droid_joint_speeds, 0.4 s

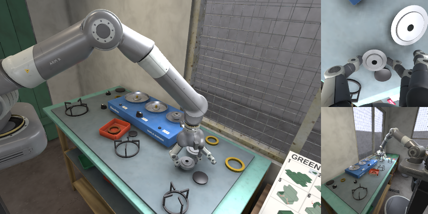R joints 24 55 -6 81 -7 51 -20, 629 -304 909, 1 -1 -100, 90 -44 1, 62, tips 0 -44 176, 30 110 168, 0 41 178, -30 114 166. Torso joints 867. Base. Camera 125 -688 1515, 57 66 -48, 77 -63 5

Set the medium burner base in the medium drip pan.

[-0.22, -0.29, -0.06, 0.09, -0.06, 0.24, 0.17, 0.69, 0.000, 0.000, 0.000, 0.000, -0.018, 0.009, 0.000, 0.000, 0.000, 0.000, -0.022, 0.012, 0.000, 0.000, 0.000, 0.000]
